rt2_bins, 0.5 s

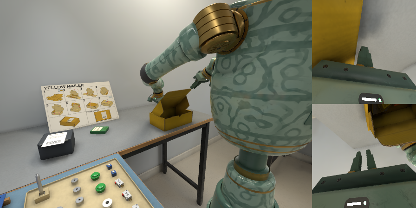R 461 -86 237, 73 9 -68, -13 99 -1, 15. L 584 98 65, 17 -23 -96, 98 12 15, 0. Base. Camera -272 592 374, 85 -46 -25, -47 -88 -1

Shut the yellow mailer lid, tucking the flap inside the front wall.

0 93 196 147 126 138 128 220 128 128 128 128 128 128 255 128 128 128
